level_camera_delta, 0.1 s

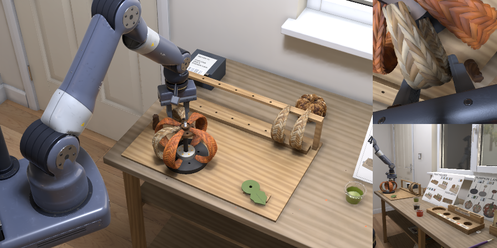R -51 1277 1415, 0 100 0, -97 0 -24, 40. Base. Camera 2115, -1 68 73, 100 2 0

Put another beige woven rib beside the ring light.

R500502498500500500490 B500500500
